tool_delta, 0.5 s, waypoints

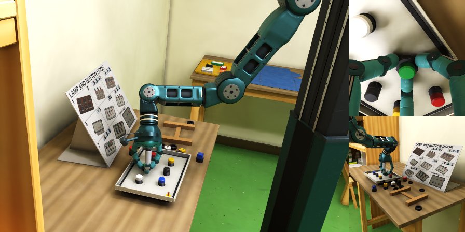R -35 653 998, 1 100 0, -11 0 99, 25, tips 0 -21 152, 19 11 152, -17 10 152. Base. Camera 696, 4 42 91, 100 -9 0

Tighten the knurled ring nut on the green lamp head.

R500500500500500627485t500513494i485489492m514489492 B500500500
